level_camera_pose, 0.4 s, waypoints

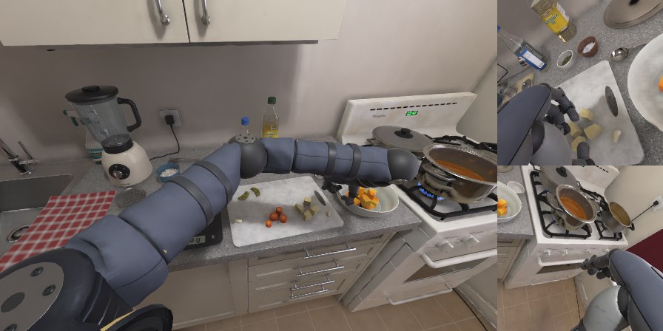R 555 210 56, 0 100 0, 53 0 85, 96, tips 15 -12 123, 21 106 124, 4 106 125, -13 107 122, -28 104 102. L 272 438 409, 0 100 0, 42 0 -91, 18, tips 17 -24 106, 17 -69 108, 6 -44 74, -10 -40 67, -21 -39 60. Base. Head 32 38. Camera 1472, 0 61 79, 100 0 0
R639552264500600500553500585096t500500500i500500500m500500500r500500500l500500500 L568610352500600500542500409018t500500500i500500500m500500500r500500500l500500500 B500500500 E500500

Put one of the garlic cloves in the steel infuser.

R639553264 L569630355500600500562500422017t500501500i500499499
